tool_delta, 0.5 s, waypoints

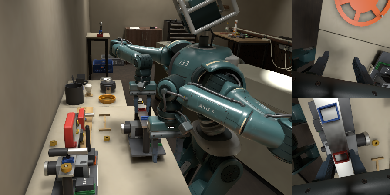R -2 452 1053, 0 100 0, -99 0 -15, 39. L 73 425 652, 0 100 -1, -98 0 -19, 57. Base. Camera 628, 1 35 94, 100 -4 0

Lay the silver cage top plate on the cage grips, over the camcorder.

R500501505500500500489 L500500500 B500500500
